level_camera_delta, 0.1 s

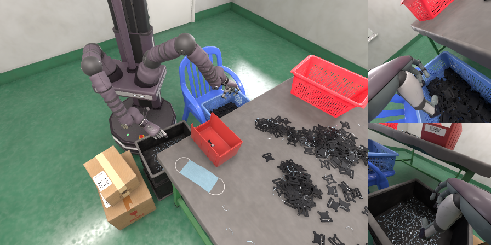R -143 1104 754, 38 92 13, 74 -22 -64, 33, tips 15 7 126, 15 76 127, 7 35 80, -9 32 70, -22 32 63. L 327 993 1000, 7 99 -8, -91 3 -41, 33, tips 15 -8 126, 15 -76 127, 7 -35 79, -9 -32 70, -23 -32 62. Camera 1649, 0 79 61, 100 0 0

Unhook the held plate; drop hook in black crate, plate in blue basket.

R499493501500500500499t500500500i499500500m500500500r500500500l500500499 L499493500500500500499t500500500i500500500m500500500r500500500l500500500
